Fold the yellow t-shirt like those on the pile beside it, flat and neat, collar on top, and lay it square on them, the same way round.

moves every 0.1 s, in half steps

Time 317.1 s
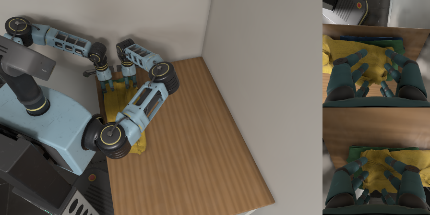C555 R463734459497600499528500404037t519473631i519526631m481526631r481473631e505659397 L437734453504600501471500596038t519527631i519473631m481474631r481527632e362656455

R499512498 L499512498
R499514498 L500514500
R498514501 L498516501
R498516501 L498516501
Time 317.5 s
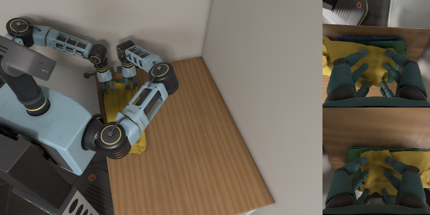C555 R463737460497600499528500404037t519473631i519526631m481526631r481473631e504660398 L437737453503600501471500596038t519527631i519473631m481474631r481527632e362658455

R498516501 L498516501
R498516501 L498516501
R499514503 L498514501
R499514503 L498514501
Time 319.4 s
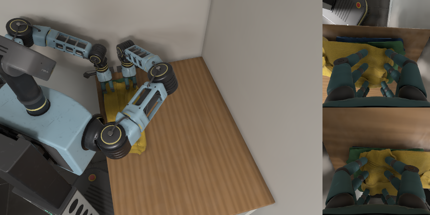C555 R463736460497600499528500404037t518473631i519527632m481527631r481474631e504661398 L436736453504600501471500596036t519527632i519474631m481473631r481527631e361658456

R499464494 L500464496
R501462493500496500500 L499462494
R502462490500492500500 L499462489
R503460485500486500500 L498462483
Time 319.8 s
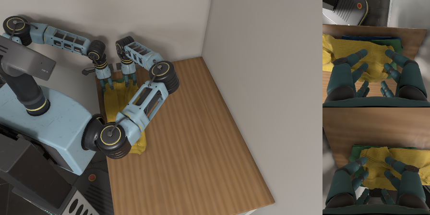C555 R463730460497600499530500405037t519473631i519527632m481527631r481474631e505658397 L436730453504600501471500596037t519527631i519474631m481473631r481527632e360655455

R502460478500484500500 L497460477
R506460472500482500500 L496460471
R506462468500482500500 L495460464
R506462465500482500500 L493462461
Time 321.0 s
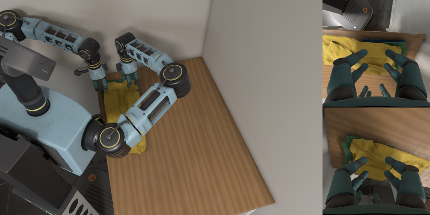C555 R465717447497600499550501413037t519473631i519527632m481527631r481474631e514650388 L434717439504600501471500596037t519527631i519473631m481473631r481527632e359648454

hold
hold
B498501493
B495502479
B492504463
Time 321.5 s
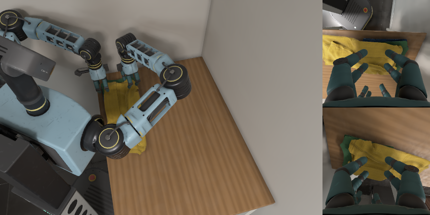C555 R467717445497600499548501412037t519473631i519527632m481527631r481474631e514650385 L436717438504600501474500597037t519527631i519473631m481473631r481527632e361648454

B489506450
B486507439
B484507431
B484508428
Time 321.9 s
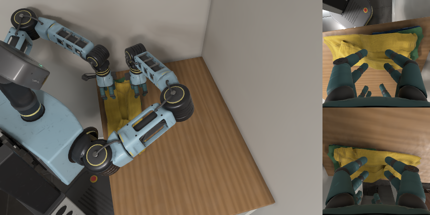C555 R478717429497600500532501405037t519473631i519527632m481527631r481474631e514650361 L446717427504600500491500600037t519527631i519473631m481473631r481527632e375648456

B484508429
B485508433
B487507441
B490506453
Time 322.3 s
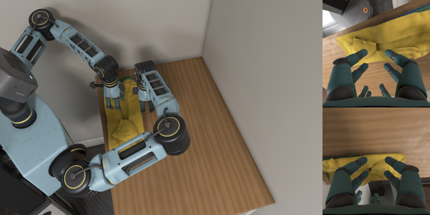C555 R486717411497600501515501401037t519473631i519527632m481527631r481474631e509650335 L454716414504600500509500600037t519527631i519473631m481473631r481527632e391648456

B493503467
B496501483
hold
hold
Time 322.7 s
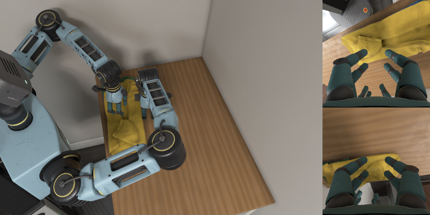C555 R489717402497600501506501400037t519473631i519527632m481527631r481474631e506651327 L457717408504600499517500599037t519527631i519473631m481473631r481527632e396648455

hold
hold
hold
hold
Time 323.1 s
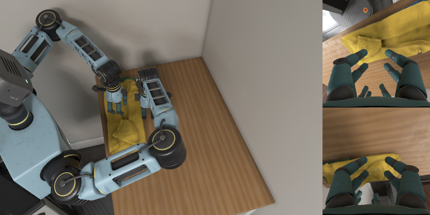C555 R489717402497600501506501400037t519473631i519527632m481527631r481474631e506650328 L457717408504600499517500599037t519527631i519473631m481473631r481527632e396648455

hold
hold
R497500493 L497500490500498500500
R495502486 L495502479
R495504479500498500500 L492504470500496500500
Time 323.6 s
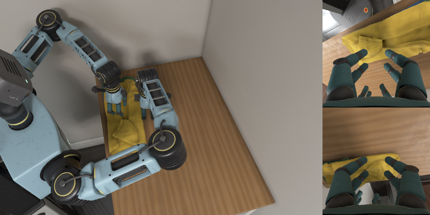C555 R489717401497600501507501400037t519473631i519527632m481527631r481474631e506650327 L457717407504600499516500599037t519527631i519473631m481473631r481527632e397648455

R493506475 L491506464500494500500
R493508473 L492508460500492500500
R491510471500498500500 L492510457500492500500
R492512470 L490512456500492500500
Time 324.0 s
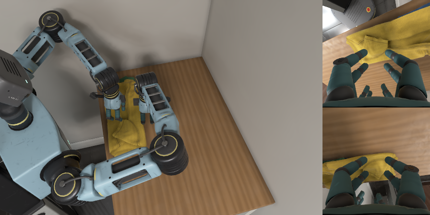C555 R488718398497600501507501400037t519473631i519527632m481527631r481474631e508651324 L456718401504600500513500599037t519527631i519473631m481473631r481527632e400647453

R492512470500496500500 L491514454500492500500
R492516467 L490516453500490500500
R490518466497496500500 L491518451500490500500
R490520466 L491520451500490500500
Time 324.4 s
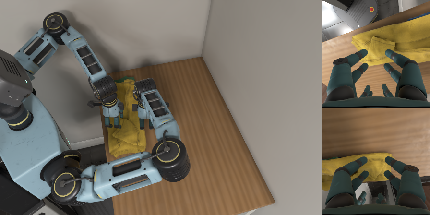C555 R487721392497600500509501400037t519473631i519527632m481527631r481474631e509652320 L455721393503600500507500600037t519527631i519473631m481473631r481527632e404648450

R489522467497496500500 L491522451500490500500
R488524469 L491524454498488499500
R488526469500496500500 L492526457498488499500
R487528471 L492530460498488499500
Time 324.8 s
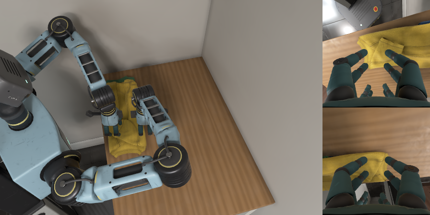C555 R485725387497600500511500401037t519473631i519527632m481527631r481474631e510653316 L454725386504600500500500600037t519527631i519473631m481473631r481527632e410648446

R486530472500496500500 L494532461500488500500
R486536472 L495536462500488500500
R484540471499496502500 L495540462500490497500
R483546473 L496546465500490497500
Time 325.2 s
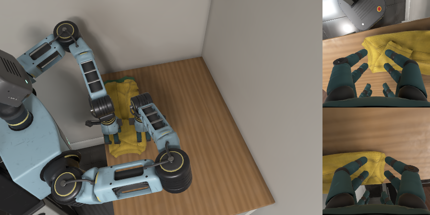C555 R483731382496600499513500401037t519473631i519527632m481527631r481474631e510655314 L453731379504600501494500600037t519527631i519473631m481473631r481527632e415651442

R483548475 L495548466500490497500
R485548477499498502500 L497548470498488499500
R487548481 L496546475498488499500
R489542485500496503500e500514503 L496544482500490497500
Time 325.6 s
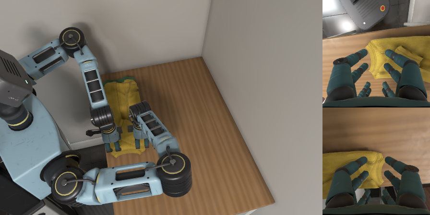C555 R481738379496600499514500401037t519473631i519527632m481527631r481474631e511659313 L453738375504600501489500599037t519527631i519473631m481473631r481527632e419655438

R490540490 L497540488501492498500
R492534494 L497536493501494498500
R494532498 L498532496
R496528499 L498528499
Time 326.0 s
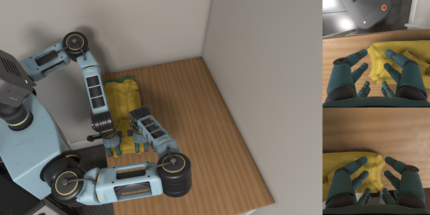C555 R480745378494600499516500401037t519473631i519527632m481527631r481474631e511661313 L453745374505600501485500599037t519527631i519473631m481473631r481527632e421658436

R496526499 L498524499
R496522499 L498522499
R496520499 L498520499
R496518499 L498518499e500520503
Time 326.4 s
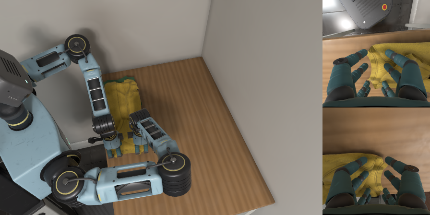C555 R480749378494600499516500401037t519473631i519527632m481527631r481474631e511663314 L453749373505600501484500599037t519527631i519473631m481473631r481527632e422660435

R496516499 L498516499
R497514500 L497514500
R497512500 L497512500
R498510499 L499510502
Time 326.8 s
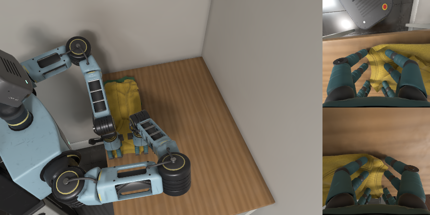C555 R480751378494600499516500401036t519474631i519527632m481527631r481474631e511664315 L453751373505600501484500599037t519526631i519473631m481473631r481526632e422663436

R498510499 L500510500
Rt499499500
hold
Lt500501501r500500499
R498506499497500500500 L499506502
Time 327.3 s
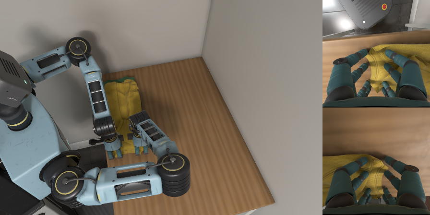C555 R480751378495600501516501401036t518474630i519527632m481527631r481474631e511664315 L453751373505600502485499599037t519526630i519473631m481473631r481526631e423663435

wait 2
Rt500498501
Lt500501502
Rr500499501
hold
Rt500497502
Lt500502501
hold
R498508499
Rr500499500
R498508499499500502500 L499508502500500500500e499520502
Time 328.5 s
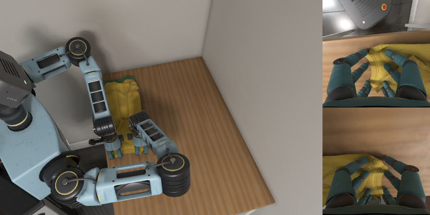C555 R480751378495600501516501401036t519474631i519527632m481527631r481474632e511664315 L453751373505600502485499599037t518526632i519473631m481473631r481526631e423663435

R498510499502500501500 L499510502503500500500e499526504
R498510499503500502500t500496501 L500510500503500500500t500502500e499528504
R498510499503500502500 L500510500503500500500e500526500
R498510499503500502500 L500510500504500501500e501524498
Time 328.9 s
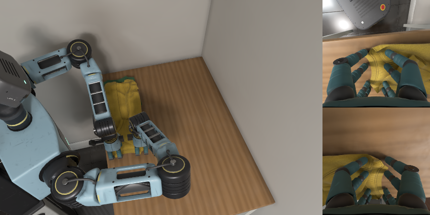C555 R480751378495600503516504401036t518474631i519527632m481527631r481473631e511664313 L453751373504600504485496599037t518526631i519474631m481473631r481526631e423666435

R498510499502500504500 Lt501502501e500520500
R498510499 L499508502503500500500
Ri500501500
Rt500496500r500499499
